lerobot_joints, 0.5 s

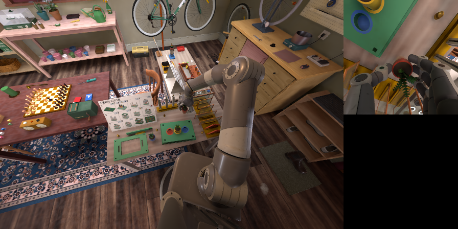R joints -2 55 27 97 -48 42 -20, 590 219 104, 1 2 -100, 53 85 3, 48, tips 0 -33 175, 30 26 177, 0 38 179, -30 26 177. Torso joints 891. Base. Head 16 58. Camera 6 175 945, 50 15 -85, 28 -96 0
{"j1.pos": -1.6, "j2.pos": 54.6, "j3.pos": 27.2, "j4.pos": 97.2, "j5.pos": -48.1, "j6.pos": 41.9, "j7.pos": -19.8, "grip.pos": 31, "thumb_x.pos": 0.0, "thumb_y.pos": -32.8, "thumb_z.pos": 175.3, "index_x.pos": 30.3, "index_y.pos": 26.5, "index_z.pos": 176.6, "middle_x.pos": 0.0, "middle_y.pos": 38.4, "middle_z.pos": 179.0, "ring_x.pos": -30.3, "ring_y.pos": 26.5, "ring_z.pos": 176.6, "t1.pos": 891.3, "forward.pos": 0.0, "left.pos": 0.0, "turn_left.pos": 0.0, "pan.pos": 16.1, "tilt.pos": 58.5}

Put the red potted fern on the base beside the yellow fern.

{"j1.pos": -5.4, "j2.pos": 42.0, "j3.pos": 29.5, "j4.pos": 112.2, "j5.pos": -44.6, "j6.pos": 39.2, "j7.pos": -9.1, "grip.pos": 22, "thumb_x.pos": 0.0, "thumb_y.pos": -27.8, "thumb_z.pos": 174.3, "index_x.pos": 30.3, "index_y.pos": 27.5, "index_z.pos": 177.6, "middle_x.pos": 0.0, "middle_y.pos": 27.4, "middle_z.pos": 177.0, "ring_x.pos": -30.3, "ring_y.pos": 27.5, "ring_z.pos": 177.6, "t1.pos": 891.3, "forward.pos": 0.0, "left.pos": 0.0, "turn_left.pos": 0.0, "pan.pos": 16.0, "tilt.pos": 58.5}
